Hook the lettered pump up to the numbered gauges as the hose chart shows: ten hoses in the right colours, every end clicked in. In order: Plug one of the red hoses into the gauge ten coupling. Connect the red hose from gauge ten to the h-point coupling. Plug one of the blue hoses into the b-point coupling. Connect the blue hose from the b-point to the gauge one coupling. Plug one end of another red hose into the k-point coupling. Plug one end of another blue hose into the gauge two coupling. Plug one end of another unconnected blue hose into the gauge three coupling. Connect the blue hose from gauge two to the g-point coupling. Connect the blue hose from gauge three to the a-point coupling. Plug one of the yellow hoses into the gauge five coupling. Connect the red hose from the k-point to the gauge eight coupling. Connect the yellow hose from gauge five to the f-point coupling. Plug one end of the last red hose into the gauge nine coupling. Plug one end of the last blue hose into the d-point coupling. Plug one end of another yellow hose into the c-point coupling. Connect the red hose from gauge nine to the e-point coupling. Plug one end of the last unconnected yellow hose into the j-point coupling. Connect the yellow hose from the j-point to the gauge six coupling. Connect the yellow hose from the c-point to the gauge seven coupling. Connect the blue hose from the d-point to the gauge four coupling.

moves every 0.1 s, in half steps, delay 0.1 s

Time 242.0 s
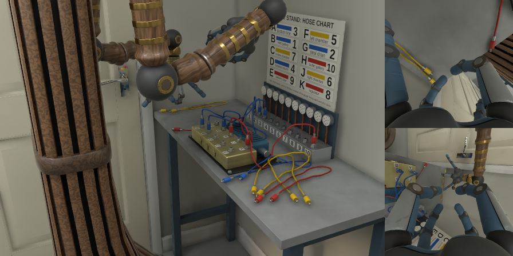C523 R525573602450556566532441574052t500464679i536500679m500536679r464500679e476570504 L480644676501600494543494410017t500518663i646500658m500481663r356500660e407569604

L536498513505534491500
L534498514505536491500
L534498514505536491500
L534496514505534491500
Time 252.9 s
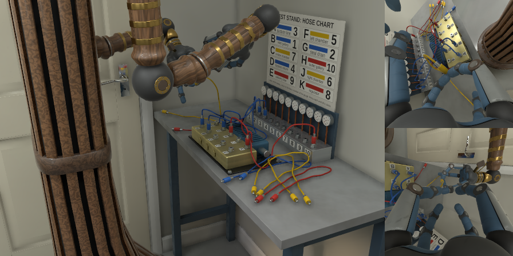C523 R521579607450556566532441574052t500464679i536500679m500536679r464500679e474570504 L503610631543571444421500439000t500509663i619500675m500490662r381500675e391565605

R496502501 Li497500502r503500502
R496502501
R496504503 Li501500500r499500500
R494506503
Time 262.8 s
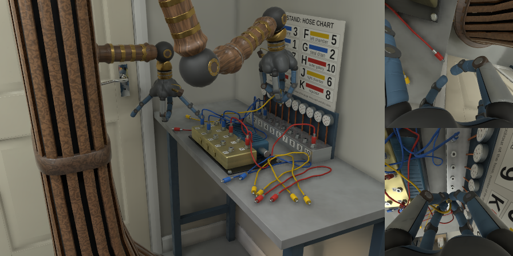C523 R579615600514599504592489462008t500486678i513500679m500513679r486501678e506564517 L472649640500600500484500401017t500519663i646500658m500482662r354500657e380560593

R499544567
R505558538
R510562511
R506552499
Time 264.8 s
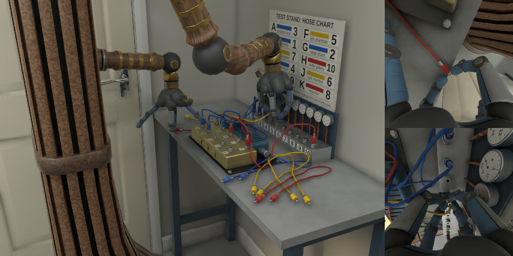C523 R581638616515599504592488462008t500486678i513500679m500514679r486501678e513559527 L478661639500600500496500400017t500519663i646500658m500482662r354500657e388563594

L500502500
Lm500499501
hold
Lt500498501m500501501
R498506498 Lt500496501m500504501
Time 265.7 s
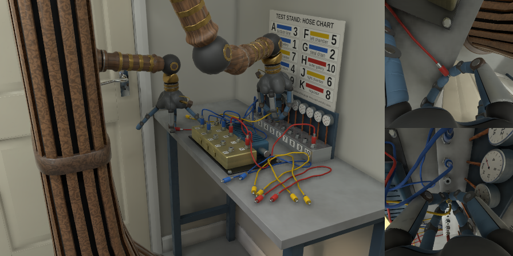C523 R581639616515599504592488462008t500486678i513500679m500514679r486501678e514559527 L478662639500600500496500400007t500513663i646500658m500486663r354500657e388563594

R498516498 Lt500488489i495500504m500519484r505500505
Lt500486487i492500506m500521481r508500506
Lt500491493i492500506m500513490r508500506
Lt500493495i492500506m500510493r508500506
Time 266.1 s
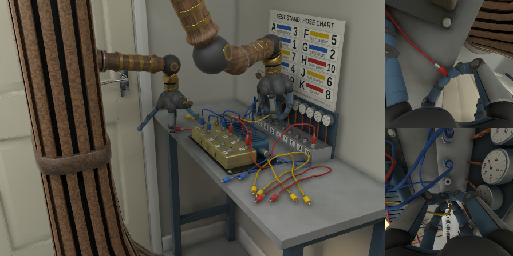C523 R581640616515599504592488462008t500486678i513500679m499514679r486501678e514559527 L478662639500600500496500400000t500510660i641500662m500491658r361500663e388563594

Lt500491494i492500506m500513492r508500505
Lt500489492i492500506m500514489r508500505
R498506498 Lt500488491i492500506m500516487r508500505
R498502498 L498500498t500487489m500519484r508500505
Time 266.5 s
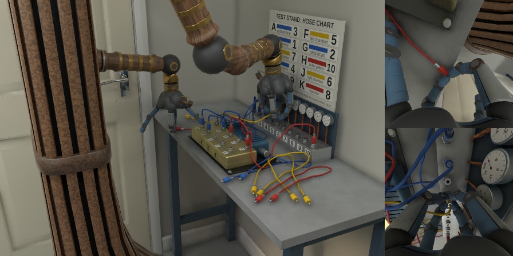C523 R581640616515599504592488462008t500486678i513500679m499514679r486501678e514559527 L478662639501600500496500400000t500510661i637500664m500490660r370500669e388563594

R498498498 Lt500485487i492500505m500521481r508500505
R496494499 Lt500484487i492500505m500523480r509500505
Li492500505r509500504
Li492500505
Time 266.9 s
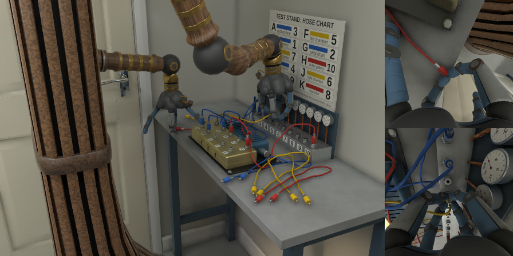C523 R581640616514599504592488462008t500486678i513500679m499514679r486501678e514559527 L479662639501600500496500400000t500510661i636500665m500491659r379500675e388563594

hold
R498494500
Rt500529479 L496500499t500484486i492500505
Rt500518487i472500478m501471478r528499479 L496494499
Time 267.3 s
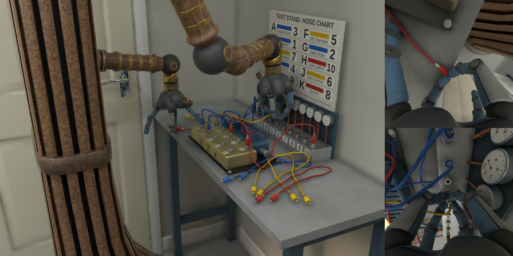C523 R581640616514599504592488462008t500486678i513500679m499514679r486501679e513559527 L478662639501600500496500400000t500510661i635500666m500491659r384500677e388563594

R498496498t500495497i499500494m501499494r501499494 L498484498
R498498498t500481501i520500500m501520500r481499500 L504472499i492500505
R498496500t500482501i523500501m500524501r477500501 L512458500i492500505m500523479
R498482500t500481502i525501503m500526502r476500503 L524440501500504498500i492500504
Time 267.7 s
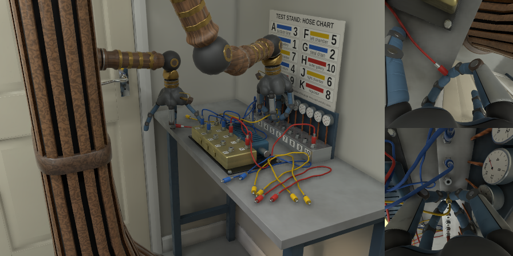C523 R581640616514599504592488462024t500476678i520499676m499520676r479500676e513559527 L479657639500600500496500400000t500510661i627500671m500491659r384500677e387563594

R504468499t500492501i521502502m502521502r489500502 L532432500497508492500i492500504
R506450499t500497500i516503501m503516501r498500501 L536438497492516487500i493500503
R506436499m504512501 L536448495489524481500
R497422496500498502500i507503501m504507501r502500500 L534456495489526477500
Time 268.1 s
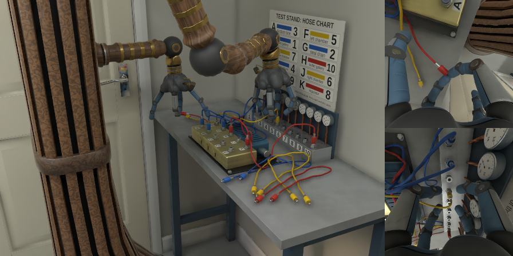C523 R579632616516599504592487462058t500464679i541498678m498541678r463500679e512560526 L486643639508600496486497401000t500510661i617500676m500491659r384500677e388563594

R485412494500496502500i503504501m504503501e505500491 L530462496487526478500
R464414489504488499500i498502501m503499501 L526464495487526478500
R446422485510480499500i492499500m499492500 L525464493489526475500
R433432483512474498500i491498500m498491500 L525462493489526475500
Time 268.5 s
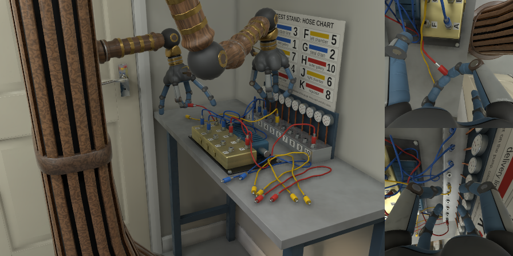C523 R574614615516598509594488468061t500464679i545502679m502545679r464500679e510562522 L494635638522596483465492407000t500510661i616500676m500491659r384500677e388563596

R431442481514470498500 L527462494487526478500
R433450483516468498500m499496500 L530464496487526478500
R433452485516468498500i498500500 L530466496489524475500
R439454484516470496500 L530466496489524475500
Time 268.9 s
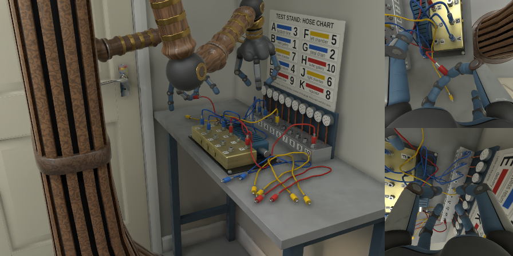C523 R559601613514596524599488489053t500464679i537500679m500537679r464500679e496567514 L500626636534589469446492416000t500510661i616500676m500491659r384500677e390564598

R446460485516470496500 L530464496487526478500
R454466486516470498500 L529464494487526478500
R462472489516470498500 L529464494489526477500
R470476490516468496500 L529464492489524479500
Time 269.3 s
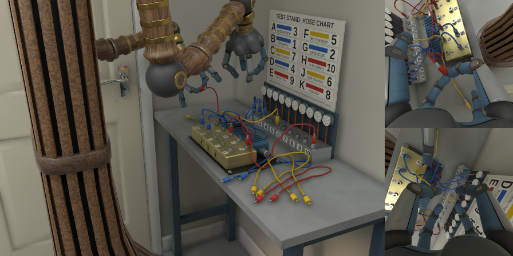C523 R548593611510592539598485510052t500464679i536500679m500536679r464500679e482570509 L507618635541578453429495430000t500510661i616500676m500491659r384500677e396566602

R475480491516468496500 L529462488490520483500
R479486491516470498500 L524464483494512489500
R483486492518470498500 L517470478
R485488492518470496500 L510482483
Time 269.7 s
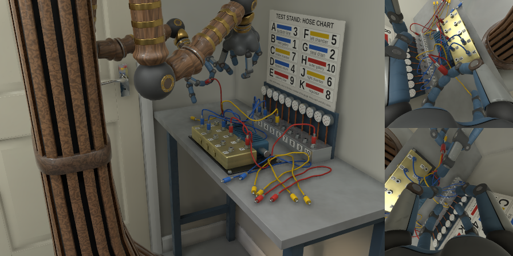C523 R543589610502586551593480531052t500464679i536500679m500536679r464500679e475570506 L513610632543571444421500439000t500510661i616500676m500491659r384500677e402568605

R485490494518470496500
R487492494516470498500 L500498498
R489490495516470498500
R489490495516468498500
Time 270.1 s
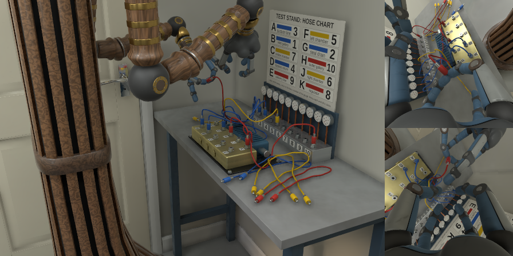C523 R539586609491579561582471549052t500464679i536500679m500536679r464500679e471570505 L514609630543571444421500439000t500510661i616500676m500491659r384500677e402568605

R489492495518468498500
R489492495518470496500
R489490493516470496500
R487490494516470498500
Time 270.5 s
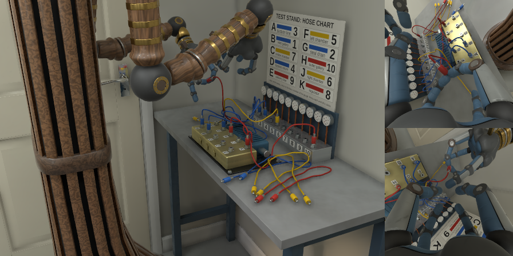C523 R537584609478571567568462563052t500464679i536500679m500536679r464500679e472570504 L514609630543571444421500439000t500510661i616500676m500491659r384500677e403568605

R487490496518470498500 L498498498
R489492495518468496500
R489492495516468496500
R489490495516470498500
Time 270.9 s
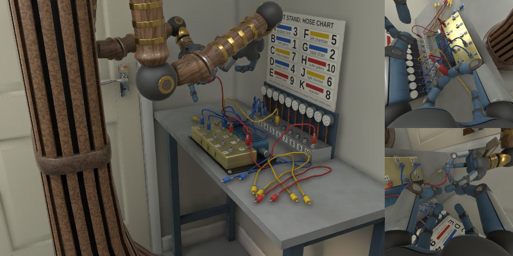C523 R534582608464563569550451571052t500464679i536500679m500536679r464500679e476570505 L514609630543571444421500439000t500510661i616500676m500491659r384500677e402568605

R486494500516470498500
R478512513512476498500
R469532526508482499500
R464544535506490499500
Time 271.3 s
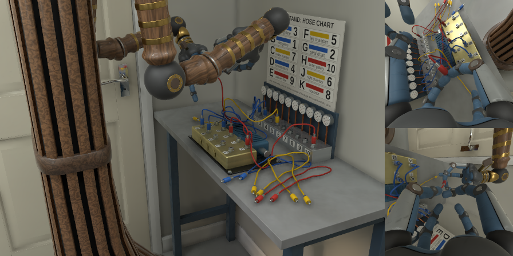C523 R530583610451557566534443575052t500464679i536500679m500536679r464500679e481570506 L514609630543571444421500439000t500510661i616500676m500491659r384500677e402568605

R467546537
R472540530
R479530521
R487518512
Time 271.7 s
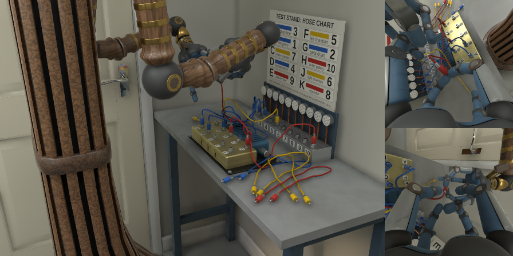C523 R523593618449555566532441575052t500464679i536500679m500536679r464500679e480570506 L514609630543571444421500439000t500510661i616500676m500491659r384500677e402568605

R495508505500502498500
R498502500
hold
hold
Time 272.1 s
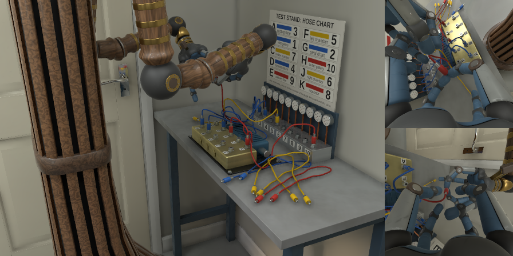C523 R522595620450556566532441574052t500464679i536500679m500536679r464500679e479570506 L514609630543571444421500439000t500510661i616500676m500491659r384500677e402568605

R491512509t500504501i494500500m500495500r506500500
R483528520
R481532523t500505500i494500500m500494500r506500500
R485526520t500506500i494500500m500494500r506500500
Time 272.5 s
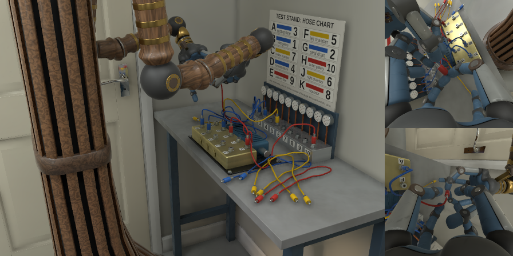C523 R520599623449556566532441574045t500467679i531500679m500532679r468500679e479570506 L514609630543571444421500439000t500510661i616500676m500491659r384500677e402568605

R488520514t500506500i494500500m500494500r506500500
R489512508t500506500i494500500m500494500r506500500
R494506503t500506499i494500499m500494499r506500499
Rt500506499i494500499m500494499r506500499
